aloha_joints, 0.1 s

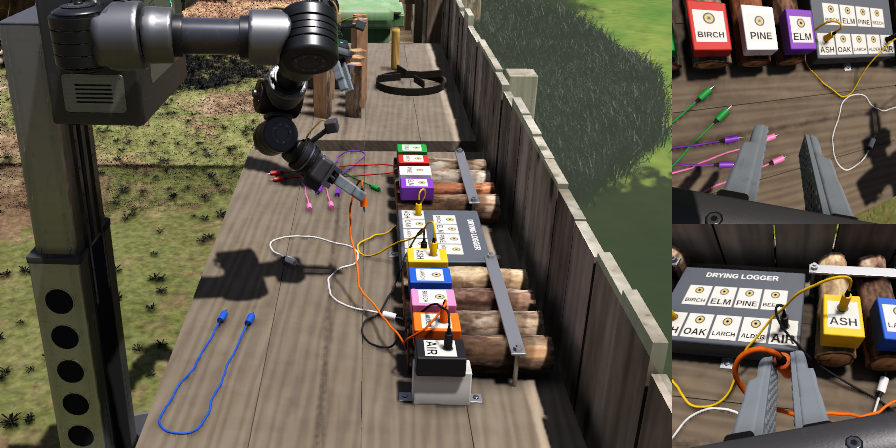R joints 92 -4 -132 116 -76 -64 21, 527 -64 1051, 78 13 -62, 28 -95 16, 13. L joints 83 79 -85 116 -58 6 -68, 475 403 1147, 34 -41 -85, -32 -90 31, 27. Torso joints 918. Base. Camera 589 -1634 1701, -6 91 -42, 100 7 0
[1.447, 1.386, -1.477, 2.024, -1.013, 0.101, -1.183, 0.25, 1.609, -0.063, -2.299, 2.025, -1.332, -1.114, 0.368, 0.11, 0.918, 0.000, 0.000, 0.000]

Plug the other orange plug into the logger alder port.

[1.449, 1.385, -1.476, 2.026, -1.015, 0.100, -1.180, 0.25, 1.550, -0.079, -2.253, 1.932, -1.253, -1.162, 0.376, 0.00, 0.918, 0.000, 0.000, -0.001]
